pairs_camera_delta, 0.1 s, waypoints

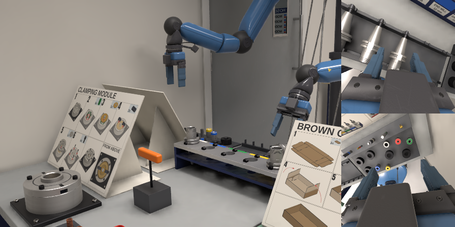R 22 -126 1498, 5 98 21, -43 -17 89, 94. L 370 69 1202, -42 89 -20, -77 -23 59, 59. Base. Camera 427, -5 -98 -21

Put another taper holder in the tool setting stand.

R: position x=+0 y=+0 z=+0 | L: position x=+6 y=+1 z=+20 rotation rx=-4.3 ry=+11.8 rz=-3.4
